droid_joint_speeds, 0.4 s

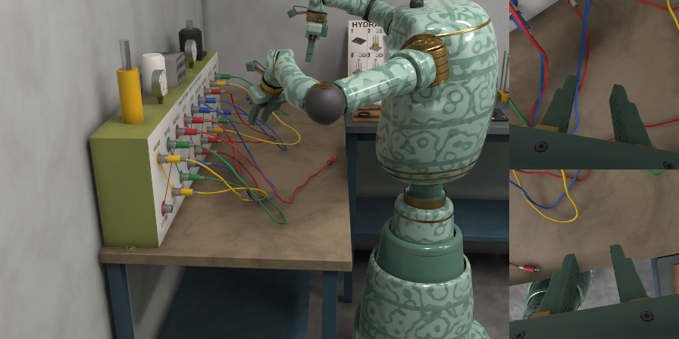R joints 99 78 -72 132 139 -122 96, 367 -328 1115, 18 0 -98, 0 -100 0, 34. L joints 85 44 -80 117 92 -78 47, 494 91 1032, 36 -40 -84, -75 -66 -1, 34. Torso joints 346. Base. Camera 283 1772 1586, 12 -91 -39, -99 -12 -3

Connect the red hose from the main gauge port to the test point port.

[0.00, 0.00, 0.00, 0.00, 0.00, 0.00, 0.00, 0.70, -0.38, -0.10, -0.04, 0.19, -0.12, 0.35, -0.89, 0.69, 0.000, 0.000, 0.000, 0.000]
